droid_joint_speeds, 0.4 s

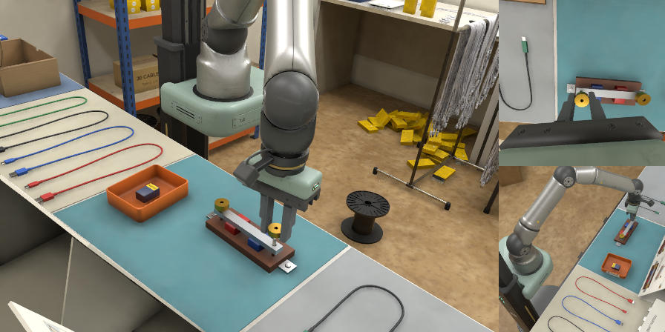R joints 22 45 -19 82 17 56 -145, 540 -338 872, 0 0 -100, -98 -18 0, 26. Torso joints 476. Base. Camera 896 -790 1337, -58 62 -52, 71 71 5

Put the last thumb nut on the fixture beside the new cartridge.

[0.01, 0.02, 0.01, -0.01, 0.00, -0.02, -0.01, 0.85, 0.000, 0.000, 0.000, 0.000]
